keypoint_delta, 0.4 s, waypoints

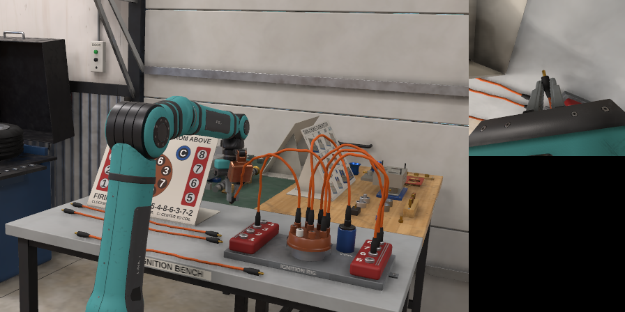R 17 446 1670, 4 99 -10, 96 -1 29, 14. Base. Camera 539, 1 18 98, 100 -5 0

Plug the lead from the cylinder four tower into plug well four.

R495473471591468430556468437 B500500500
